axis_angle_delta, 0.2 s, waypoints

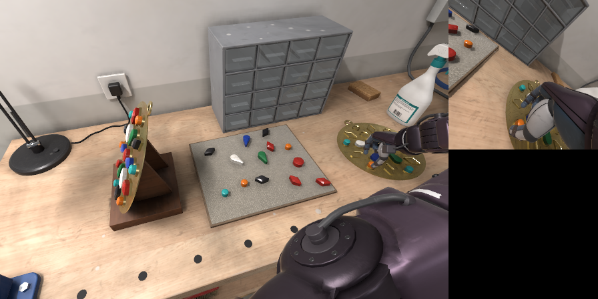R 132 -648 936, 0 -1 -100, 74 -68 1, 23, tips 13 14 104, 13 64 105, 5 36 59, -9 34 51, -18 33 47. Base. Head -43 46. Camera 108 -59 1408, 51 -47 -72, -68 -73 0

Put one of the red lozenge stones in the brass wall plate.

position: 2.3 5.6 0.5; rotation: 0.59 -0.54 0.60 1.3; gripper: 2.3; thumb: 0.0 0.0 0.0; index: 0.0 0.0 0.0; middle: 0.0 0.0 0.3; ring: 0.0 0.0 0.2; little: 0.0 0.0 0.1
base: 0.0 0.0 0.0
head: 0.1 0.0
